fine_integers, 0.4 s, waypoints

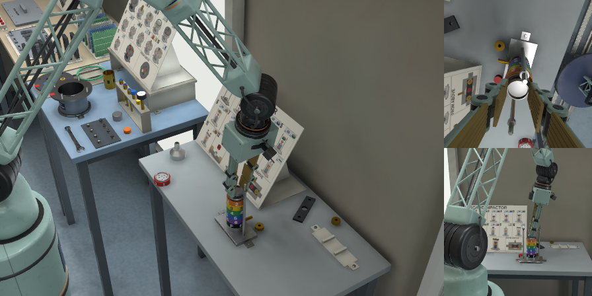R 626 -233 1030, -3 21 -98, -100 -9 1, 37. Camera 6 -1200 2047, 40 68 -61, 86 -51 0
62577,-23253,103025,-22097,20234,2436,3673

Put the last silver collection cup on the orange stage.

62585,-23241,102413,-22089,20240,2360,3345
